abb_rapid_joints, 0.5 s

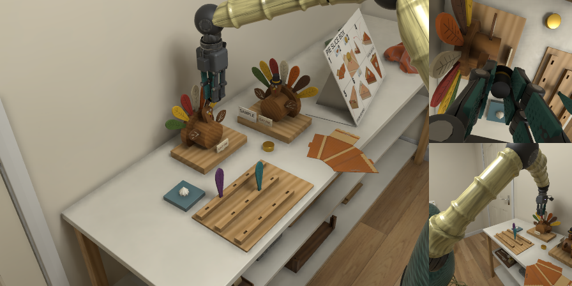R joints 140 25 20 78 -33 -71 115, 854 -339 234, -1 1 -100, -98 20 1, 22. Torso joints 464. Base. Camera 201 707 966, 43 -68 -60, -86 -51 -4
MoveAbsJ [140.3,24.9,20.3,78.2,-33.3,-71.1,114.8], vmax, fine, tool0;
g_MoveTo 21.9;
Set_torso [464.2];
Set_base [0.0,0.0,0.0];

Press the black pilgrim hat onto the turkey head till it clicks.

MoveAbsJ [136.1,23.8,20.9,73.2,-33.1,-70.8,113.2], vmax, fine, tool0;
g_MoveTo 0.0;
Set_base [0.1,0.0,0.0];
